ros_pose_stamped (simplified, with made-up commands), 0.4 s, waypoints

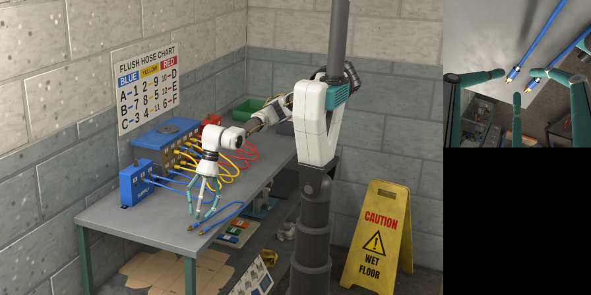R 396 123 51, 0 36 -93, -100 5 2, 48, tips 0 -31 199, 27 15 199, -25 14 200. Base. Camera -618 1538 1027, 50 -78 -38, -84 -55 1
pose: {position: {x: 0.3958, y: 0.1228, z: 0.0507}, orientation: {x: -0.677, y: 0.713, z: 0.131, w: 0.124}}
gripper: {position: 0.0479}
thumb: {thumb_x: 0.0000, thumb_y: -0.0309, thumb_z: 0.1992}
index: {index_x: 0.0267, index_y: 0.0154, index_z: 0.1993}
middle: {middle_x: -0.0254, middle_y: 0.0144, middle_z: 0.1996}
base: {forward: 0.0000, left: 0.0000, turn_left: 0.000}

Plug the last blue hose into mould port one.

pose: {position: {x: 0.3965, y: 0.1232, z: 0.0166}, orientation: {x: -0.665, y: 0.725, z: 0.130, w: 0.127}}
gripper: {position: 0.0341}
thumb: {thumb_x: 0.0000, thumb_y: -0.0241, thumb_z: 0.1992}
index: {index_x: 0.0200, index_y: 0.0120, index_z: 0.1992}
middle: {middle_x: -0.0182, middle_y: 0.0101, middle_z: 0.1996}
base: {forward: 0.0001, left: -0.0001, turn_left: 0.000}
